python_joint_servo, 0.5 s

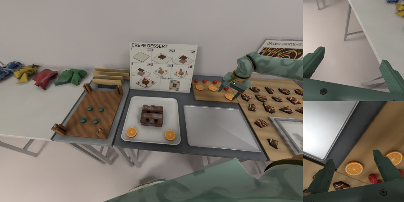R joints 106 78 -121 89 -120 81 -125, 432 -552 99, 7 -15 -99, 90 43 0, 71. L joints 118 129 -74 127 101 -100 -119, 240 641 372, 58 50 -65, 65 -76 -1, 102. Torso joints 377. Base. Head -15 50. Camera 127 -20 549, 62 -17 -77, -26 -97 0
right.servo_j([1.856, 1.354, -2.107, 1.556, -2.097, 1.407, -2.174])
right.gripper.move(0.071)
left.servo_j([2.058, 2.256, -1.297, 2.208, 1.763, -1.753, -2.073])
left.gripper.move(0.102)
torso.move(0.377)
base.move(0.000, 0.000, 0.000)
head.move(-0.262, 0.873)

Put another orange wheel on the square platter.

right.servo_j([1.791, 1.272, -2.086, 1.191, -1.924, 1.327, -2.448])
left.servo_j([2.058, 2.255, -1.295, 2.208, 1.764, -1.754, -2.072])
